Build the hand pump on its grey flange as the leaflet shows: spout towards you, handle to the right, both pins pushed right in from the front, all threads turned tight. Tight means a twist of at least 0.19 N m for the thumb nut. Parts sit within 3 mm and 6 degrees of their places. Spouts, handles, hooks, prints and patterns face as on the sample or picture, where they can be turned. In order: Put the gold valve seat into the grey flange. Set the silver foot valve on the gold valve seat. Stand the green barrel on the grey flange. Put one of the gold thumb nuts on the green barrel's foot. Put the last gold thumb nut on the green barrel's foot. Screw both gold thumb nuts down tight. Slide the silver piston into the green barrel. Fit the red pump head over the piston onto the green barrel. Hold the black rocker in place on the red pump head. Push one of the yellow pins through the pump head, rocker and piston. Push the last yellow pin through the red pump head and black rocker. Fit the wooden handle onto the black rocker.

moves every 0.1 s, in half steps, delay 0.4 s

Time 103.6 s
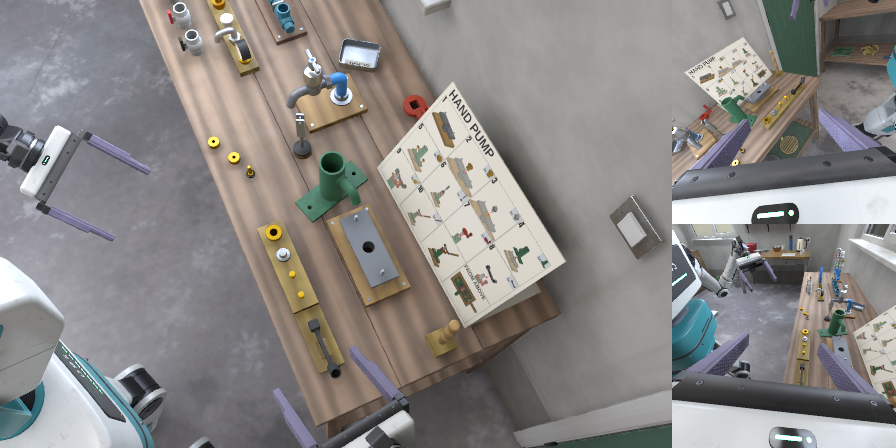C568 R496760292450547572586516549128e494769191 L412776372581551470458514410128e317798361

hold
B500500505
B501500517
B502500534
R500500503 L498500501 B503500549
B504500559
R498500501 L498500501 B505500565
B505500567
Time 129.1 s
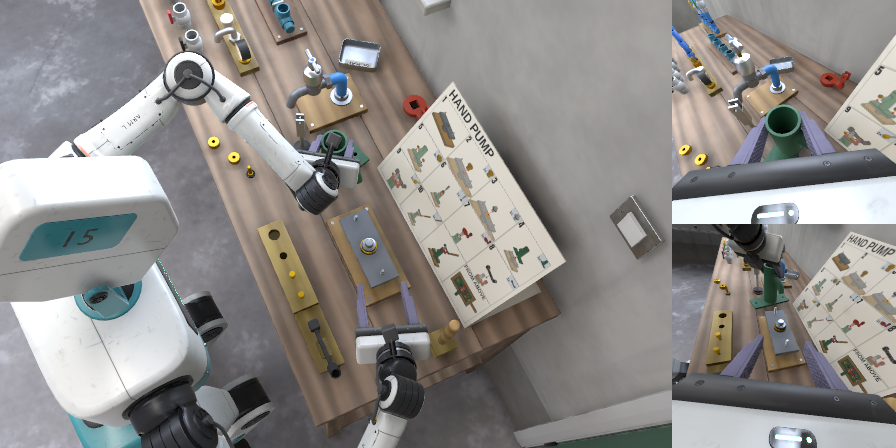C568 R526810343495554584600500506075e495802226 L507810424515565575598500480056e442742418

R410520551493496498500 L506474475500536500500
R409524549492496499500e499538561 L510472470500534500500
R410526546493496500500 L514466469502534499500
R410528546494496499500 L516464468502536499500
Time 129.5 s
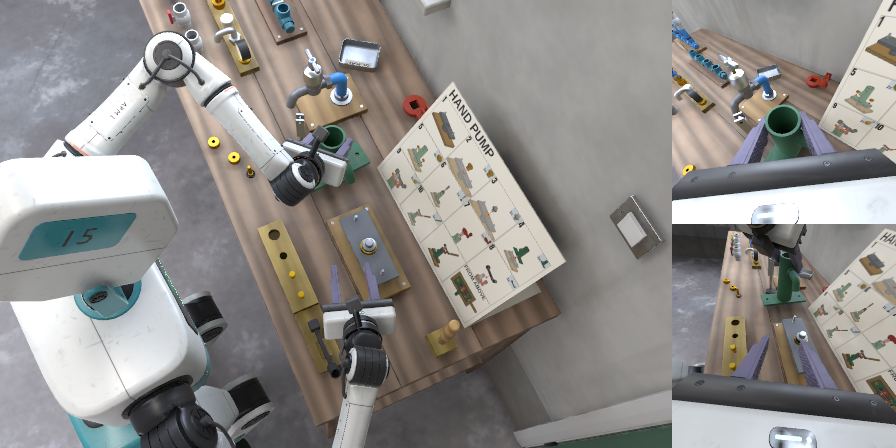C568 R509813355494558581600499508056e497807234 L507804421534565569590500456056e433735424

R409528549494496499500 L519462465500536500500
R412524552493496500500 L520462464500536500500
R417520559492496499500 L519464465500536500500e467484513
R423518567492496499500 L519464465499536498500e467486513
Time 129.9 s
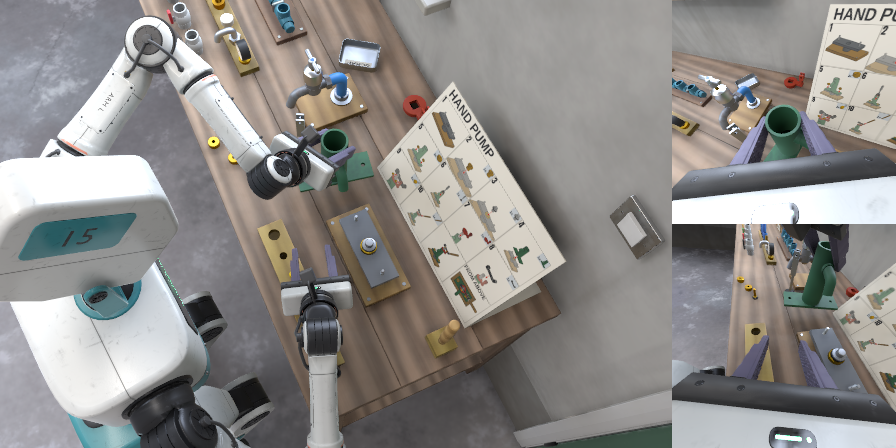C568 R489819365492562578599499511056e496815248 L510797415551564557575500433056e427731428

R427514573492494499500 L518466464499536498500e470492513
R431510578492494499500 L518472464500536500500e474496512
R436506581493496500500 L519476465502536499500
R442502585494496499500 L519480465500536497500
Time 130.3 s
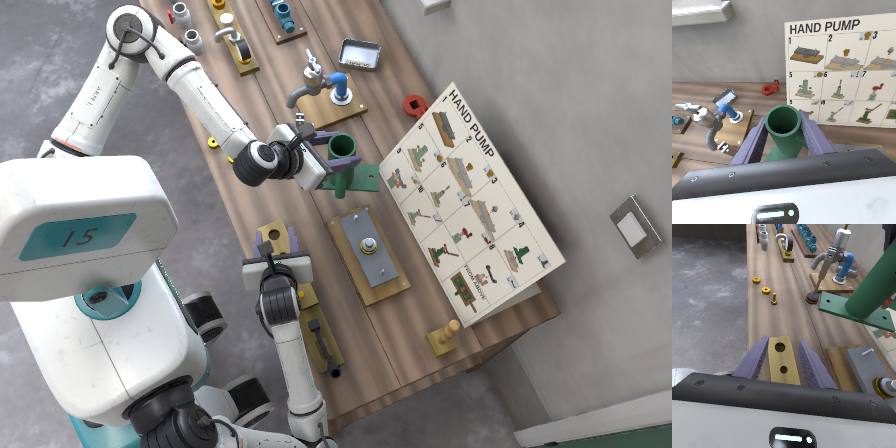C568 R470824379490567574599499514056e492821268 L514790407565565541553500415056e420728432

R448500590493494498500 L518490464499534498500
R455500592492494499500 L516498462500534500500
R467502595493496500500e491446590 L517498457500536500500
R481504597493496500500e514426580 L516498452500536500500
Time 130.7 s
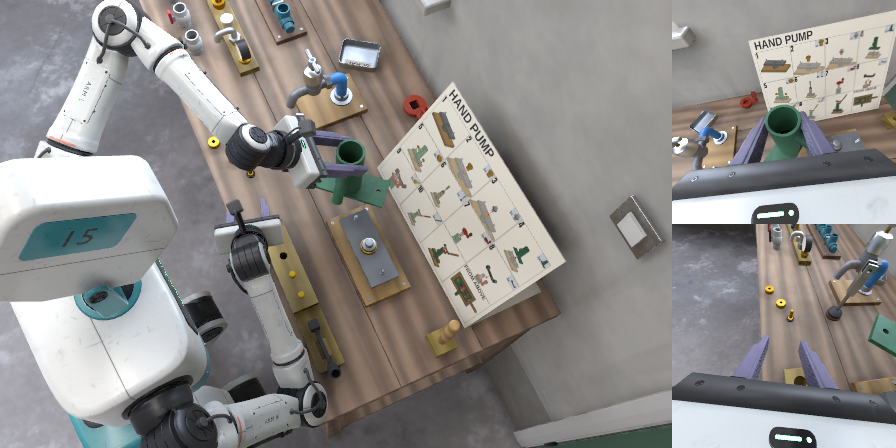C568 R456826397488571569598499518056e487820292 L518785399574564521528500404056e414729435

R493516586494496499500e517426562 L516494448500536500500
R499530568e513442543 L513492445500536500500
R501532544e510464523 L513488442499536498500
R503528523501500502500 L512490440499536498500
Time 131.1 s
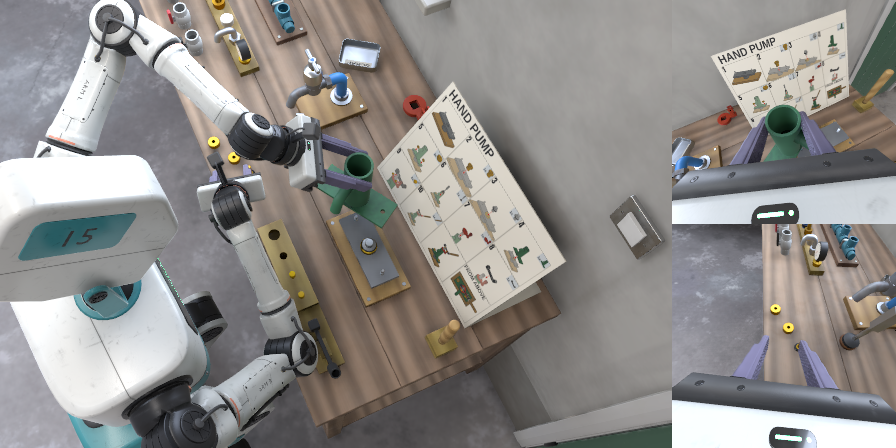C568 R448826418486576564598500521056e485808313 L522785390576565501501500400056e413731436

R502516509 L511494442500534500500e521504491
L509500446500532500500e523508490
L508506458500524497500e521516494
L504518472500516497500e516518498
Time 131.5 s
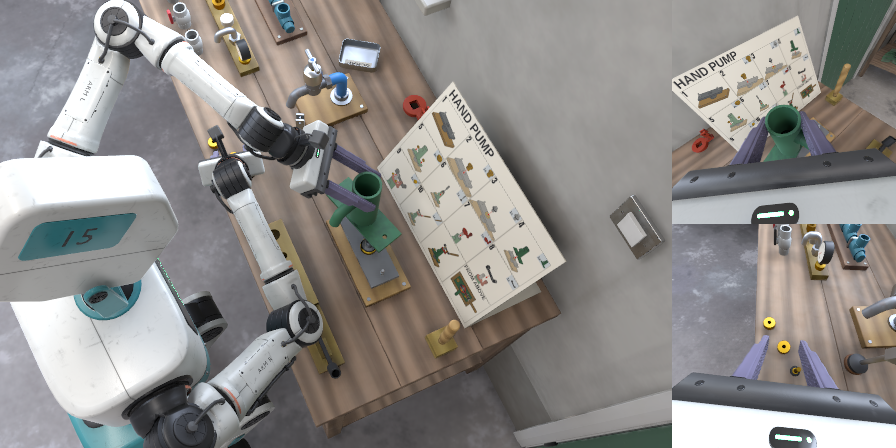C568 R448833429486577562597499522056e486799320 L526784377574565479473499404056e416732435

L500522487500510500500e510514500
L498520494
L499508498500500500500
L497500500
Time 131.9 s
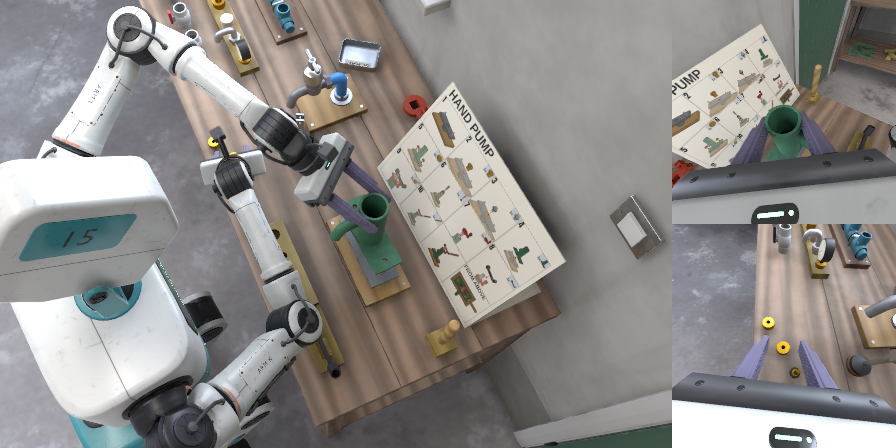C568 R448833429486577563597500522056e486799319 L528787368569564466456500410056e420735434

hold
hold
hold
hold
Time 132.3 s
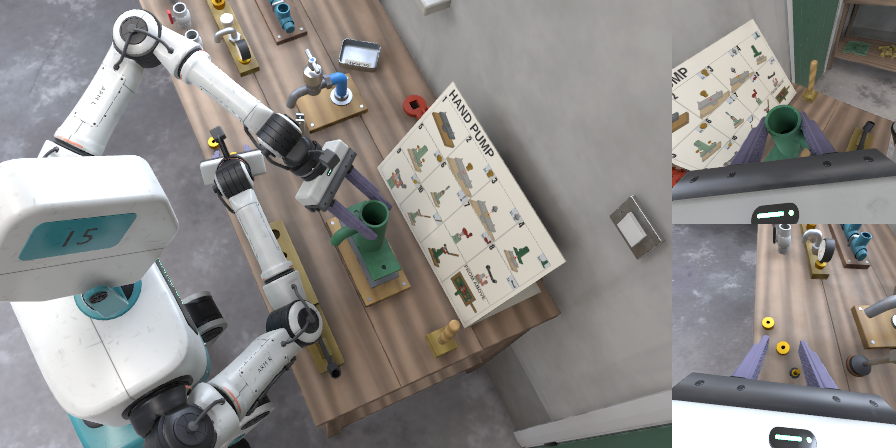C568 R448833429486577563597500522056e486799319 L528790367568565465454500411056e421736434

hold
R500502500 L500500500
R500506503e506492501 L500504500499502498500
R500508503e510488503 L499506498
R500508503e508488501 L498508501
R500508503e506492501 L497508500
R501508502 L499508498
R500508503 L499508498
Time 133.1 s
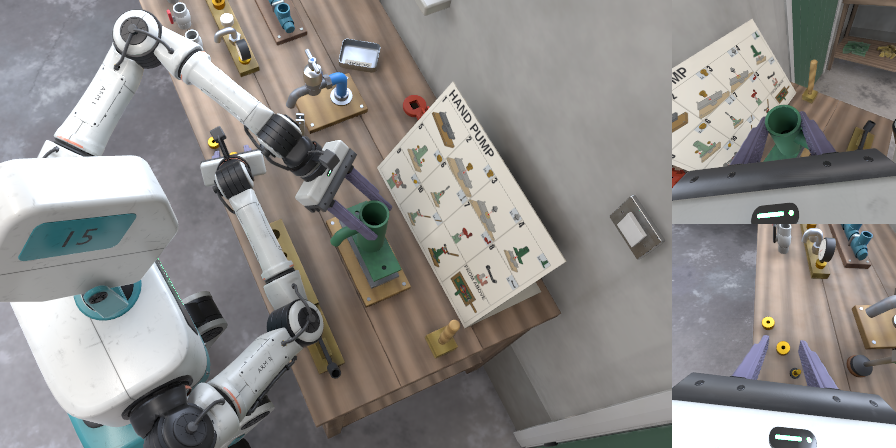C568 R448835429486577563597500522056e487798320 L528791367568564464454500411056e421737435

R500508503 L500506500
R498510501 L497508500
R498510501 L498508501
R498508501 L498508501
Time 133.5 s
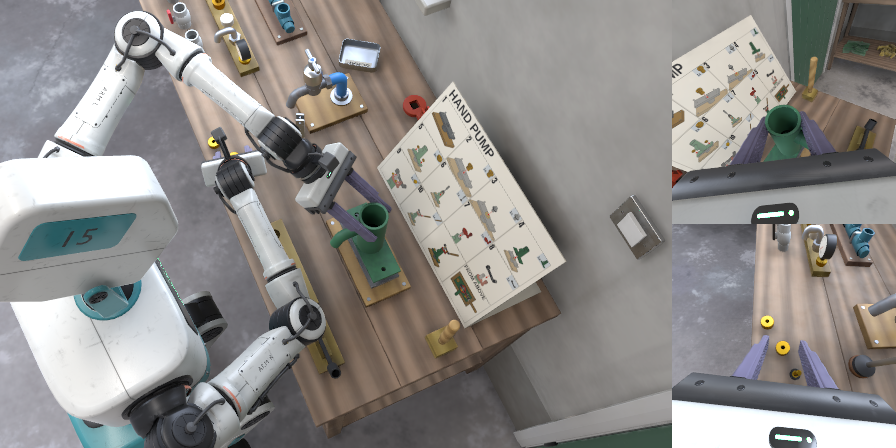C568 R448836430486577563597500522056e487797320 L528793367568564464454500411056e422738435

R497508502 L500508500
R500506503500500500461 L499508498
L499506498
R500500500 L497506500
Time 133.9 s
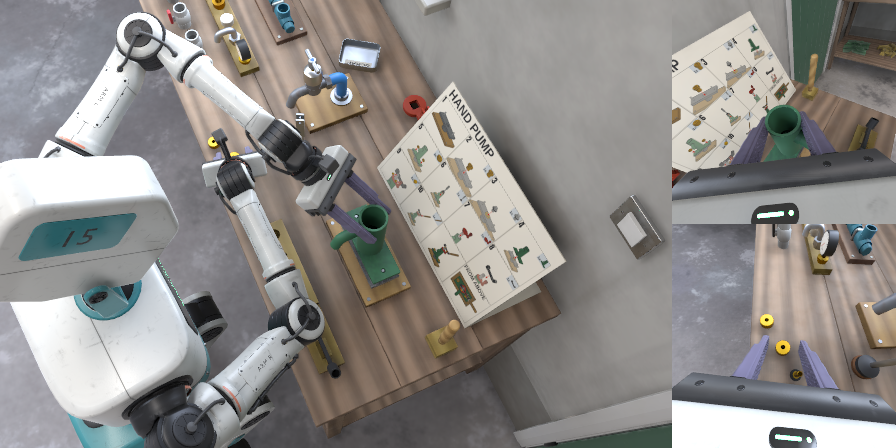C568 R448838430486577563597500522056e487798320 L528796367568564464454500411056e422740435

L498508501
L498508501
L498508501
L499508498500500500528
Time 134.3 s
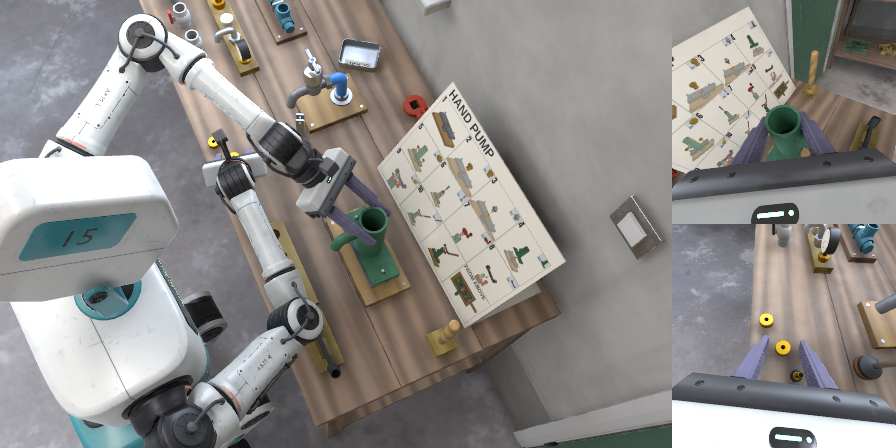C568 R448839431486577563597500522043e486798320 L528798367568564464454500411056e422741435

hold
L500506500498500501500
hold
L498504501
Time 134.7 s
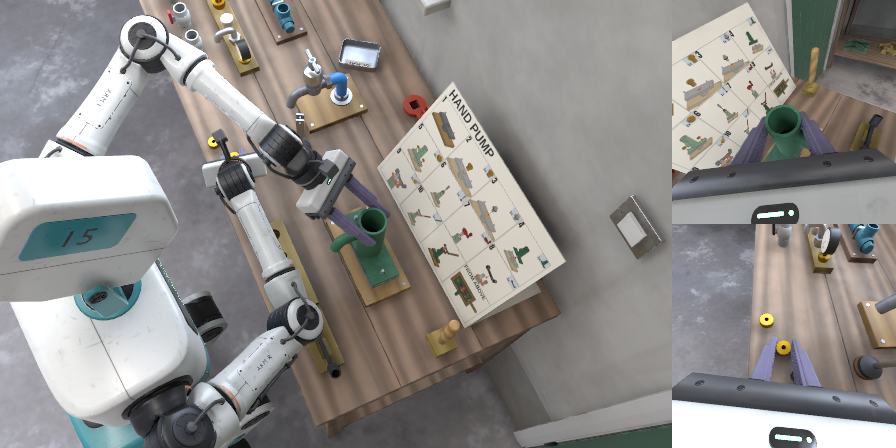C568 R448839431486577563597500522027e486798320 L528800367568564465454500411056e423741435

hold
hold
hold
L491486504
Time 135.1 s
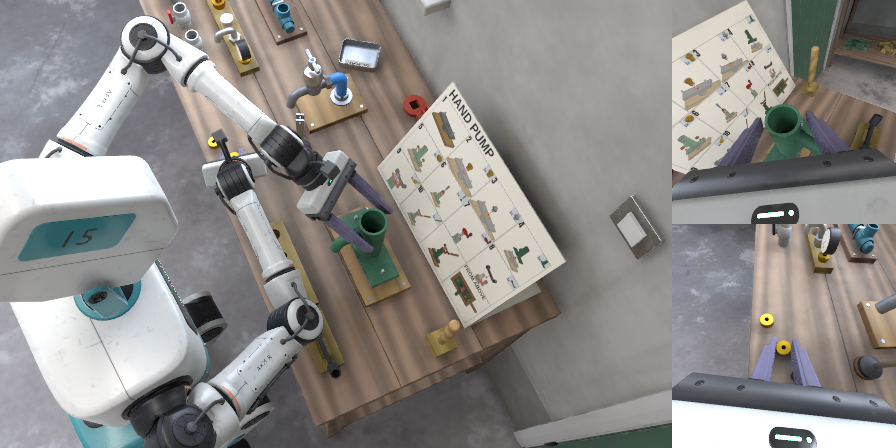C568 R448839431486577563597500522027e486798320 L528800367567565464454499411084e423742435

L478468511
L465452527e453476518
L452444542e434476525
L442440552
L437440559500500500472
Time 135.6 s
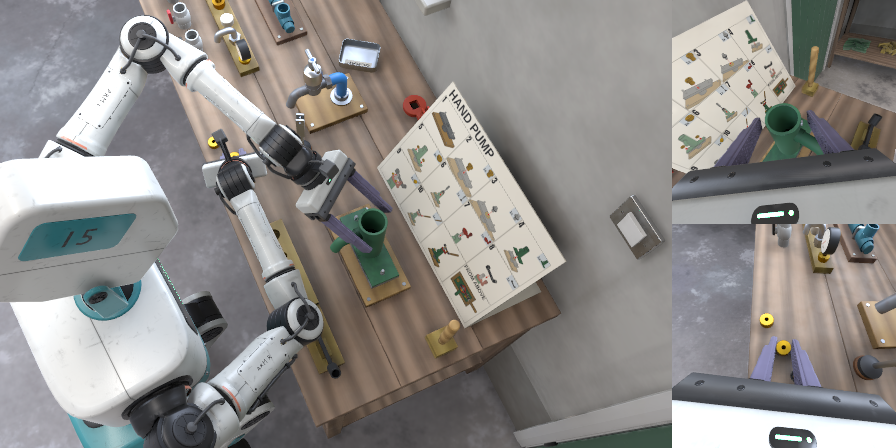C568 R448839431486577563597500522027e486798320 L526798368568564464454500411084e420740436

L435444563
R499496498 L434448565
R498480494 L434456568
R498462484 L432462572
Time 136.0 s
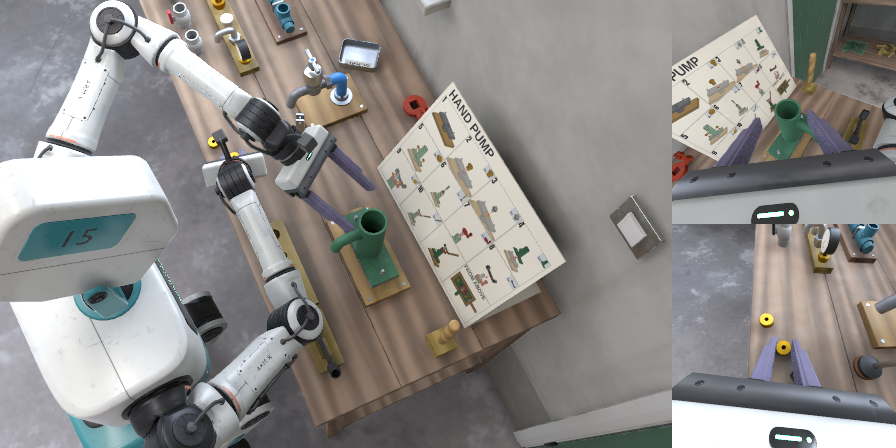C568 R448839431486577563597500522027e486798320 L515786377568564464454500411084e403737442

R497448460 L430470576
R493442435 L431480578
R494444416 L432490579e421528495
R498452408 L432496582e424524490
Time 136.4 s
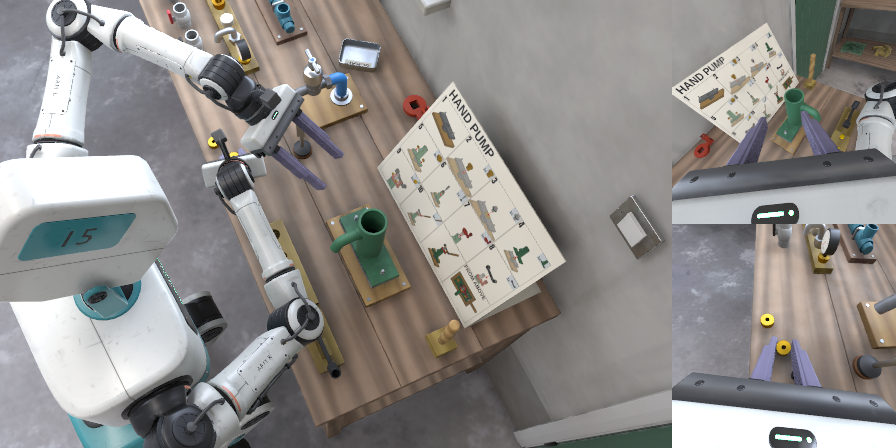C568 R448836430486577563597500522027e488797319 L500775392568564464454500411056e383741446

R510460404 L430504583
R526464405 L431514581
R541472408 L431524578
R552478410 L430530573
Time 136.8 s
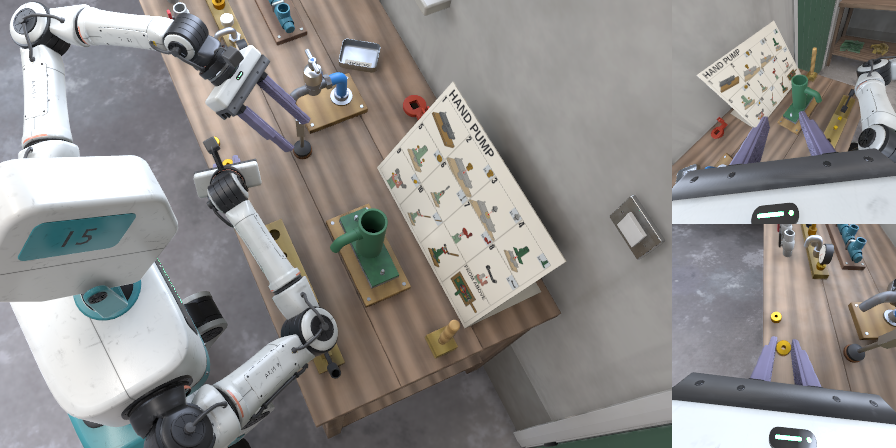C568 R447824415486576563598499522027e497797311 L485771409568564464454500411056e365748445

R560484414 L428542567
R565486417 L429554559
R569486419 L432566547501498502500
R571486421498500501500 L435574537
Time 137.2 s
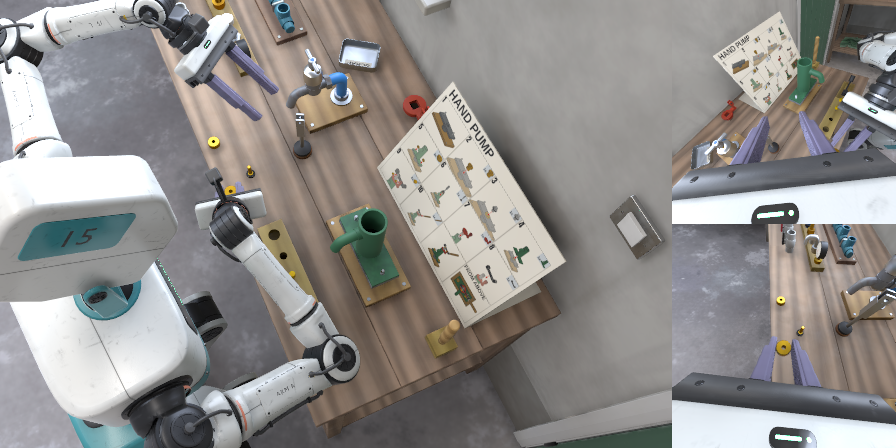C568 R453817394486576563598500522027e507796296 L470774427568564464454500411056e351756441

R572482423 L438582527e453526465
R574480426 L440586521e459528466
R575478427 L444588515
R575474430 L447590510
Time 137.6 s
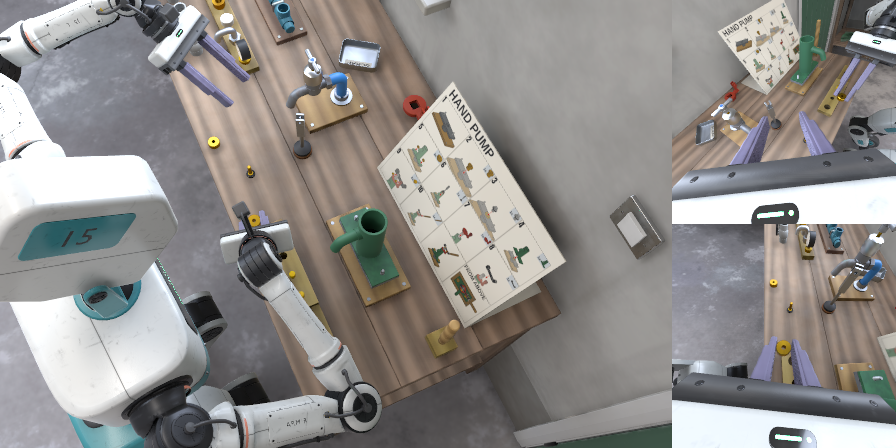C568 R468813376486576563597500522027e514794273 L454787438568564465454500411056e339762434

R579474435 L453594501
R585478443 L460596493e475512474
R594486458 L475590487e485510484
R599496475 L490578487e498504497
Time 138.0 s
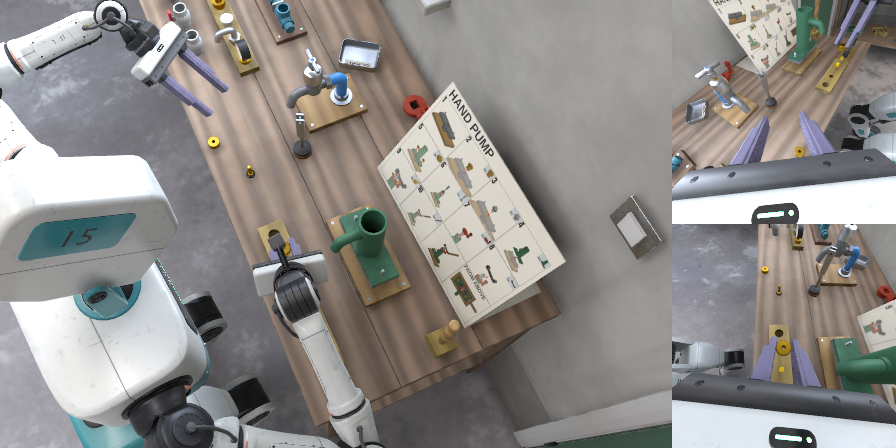C568 R484809359485576563597500522027e515789250 L441806443569564465454500411056e330767427

R602508498 L500558490
R599520518 L507538492
R591530531 L505518496
R581536534
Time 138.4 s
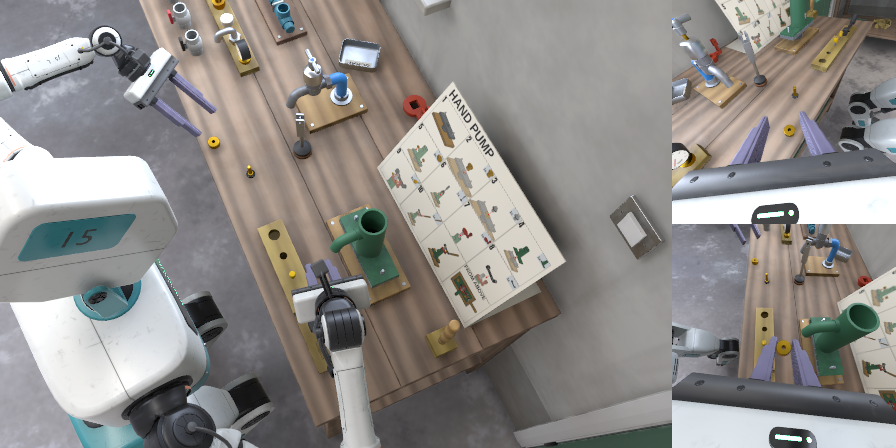C568 R503804349485576563597500523027e513784237 L434826441569564465454500411056e327769423

R559540525 L500500500
R535540516 L500500500
R516534508 L500500500
R504524502
